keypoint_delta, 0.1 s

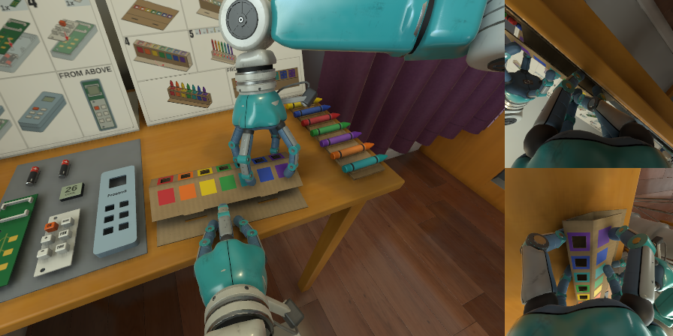R 20 283 266, 10 92 -37, -49 -28 -82, 72, tips 0 -43 123, 44 0 123, 0 43 123, -42 0 123. L -39 301 161, -18 43 89, 9 90 -42, 0, tips 0 -22 111, 18 0 130, 0 -25 130, -17 0 131. Base. Head -20 47. Camera 314, 0 73 68, 100 0 0

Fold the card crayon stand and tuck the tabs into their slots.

R500501502497499495502501503t500500500i498500500m500499500r500500500 L498507501500506497499507498t500498498i497500500m500503500r501500500 B500500500
